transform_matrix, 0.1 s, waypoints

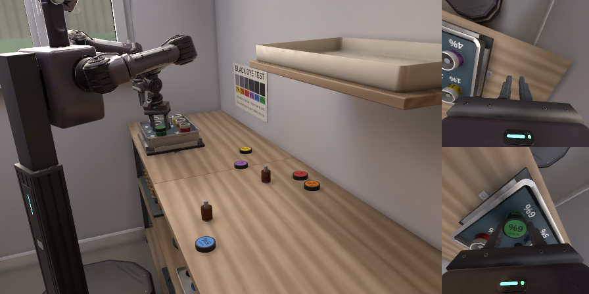R 442 -22 105, 15 9 -98, -53 85 0, 53. L 585 302 147, 1 0 -100, 24 97 0, 15. Base. Camera -580 -1382 587, 68 65 -33, 68 -73 -6
right matrix: -0.837 -0.525 0.152 0.442 -0.517 0.851 0.094 -0.022 -0.178 0.000 -0.984 0.105; gripper: 0.053
left matrix: -0.970 0.241 0.006 0.585 0.241 0.970 -0.003 0.302 -0.006 -0.002 -1.000 0.147; gripper: 0.015
base: 0.000 0.000 0.000

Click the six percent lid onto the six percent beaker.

right matrix: -0.841 -0.520 0.151 0.442 -0.512 0.854 0.092 -0.023 -0.177 0.000 -0.984 0.093; gripper: 0.043
left matrix: -0.970 0.241 -0.002 0.585 0.241 0.970 0.000 0.301 0.002 0.000 -1.000 0.147
